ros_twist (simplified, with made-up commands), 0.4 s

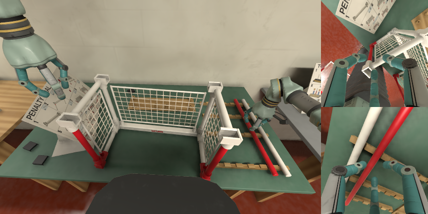R 569 -457 61, 0 0 -100, 0 100 0, 44, tips 0 -30 147, 26 15 146, -25 15 146. L 404 325 378, 0 0 -100, 99 -16 0, 44, tips 0 30 147, 26 -15 147, -26 -15 147. Base. Head 3 44. Camera 107 4 615, 72 4 -70, 5 -100 0

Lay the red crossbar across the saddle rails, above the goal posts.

right_twist: {linear: {x: 0.001, y: -0.001, z: -0.053}, angular: {x: 0.00, y: 0.00, z: 0.00}}
right_gripper: {position: 0.044}
right_thumb: {thumb_x: 0.000, thumb_y: 0.000, thumb_z: 0.000}
right_index: {index_x: 0.000, index_y: 0.000, index_z: 0.000}
right_middle: {middle_x: 0.000, middle_y: 0.000, middle_z: 0.000}
left_twist: {linear: {x: 0.000, y: 0.000, z: 0.000}, angular: {x: 0.00, y: 0.00, z: 0.00}}
left_gripper: {position: 0.044}
left_thumb: {thumb_x: 0.000, thumb_y: 0.000, thumb_z: 0.000}
left_index: {index_x: 0.000, index_y: 0.000, index_z: 0.000}
left_middle: {middle_x: 0.000, middle_y: 0.000, middle_z: 0.000}
cmd_vel: {linear: {x: 0.000, y: 0.000}, angular: {z: 0.000}}
head: {pan: 0.00, tilt: 0.00}
